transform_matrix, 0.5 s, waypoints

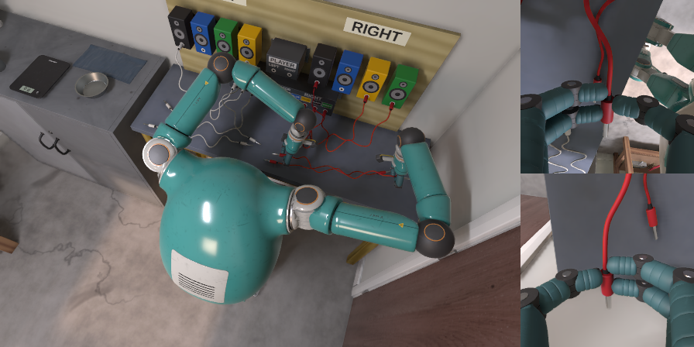R 358 -496 968, 4 -19 -98, 98 19 0, 5, tips 0 -12 130, 12 8 131, -12 11 131. L 310 -99 948, -4 18 -98, -98 -21 0, 4, tips 0 12 129, 12 -7 131, -12 -11 131. Base. Camera -293 -224 1978, 43 16 -89, 36 -93 1
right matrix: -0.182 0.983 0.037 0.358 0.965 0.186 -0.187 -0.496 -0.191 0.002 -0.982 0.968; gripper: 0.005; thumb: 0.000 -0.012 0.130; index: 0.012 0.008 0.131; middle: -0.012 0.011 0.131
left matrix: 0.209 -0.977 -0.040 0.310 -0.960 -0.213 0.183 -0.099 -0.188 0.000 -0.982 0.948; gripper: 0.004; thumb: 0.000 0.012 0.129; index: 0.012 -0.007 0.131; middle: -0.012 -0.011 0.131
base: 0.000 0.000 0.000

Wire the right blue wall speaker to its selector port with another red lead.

right matrix: -0.278 0.959 0.054 0.340 0.942 0.283 -0.181 -0.493 -0.189 0.000 -0.982 1.058; gripper: 0.000; thumb: 0.000 0.000 0.122; index: 0.012 -0.003 0.125; middle: -0.012 0.000 0.126
left matrix: -0.028 -1.000 0.003 0.316 -0.981 0.028 0.191 -0.092 -0.191 0.003 -0.982 0.998; gripper: 0.000; thumb: 0.000 0.002 0.124; index: 0.012 0.001 0.127; middle: -0.012 -0.002 0.126
